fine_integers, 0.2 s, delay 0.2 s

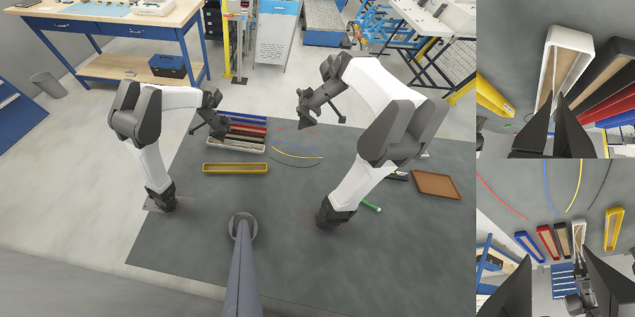R 409 -196 962, 6 53 -84, -100 8 -2, 73. L 378 136 837, -1 -52 -86, 100 -4 1, 9. Camera -91 7 1431, 53 6 -85, 11 -99 0
40903,-19565,96217,-18098,19583,5099,7256,37765,13626,83661,19607,18699,-5343,916

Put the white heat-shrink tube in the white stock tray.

40901,-19564,96213,-18082,19602,5094,7256,38447,14069,90031,19383,18592,-5072,6263
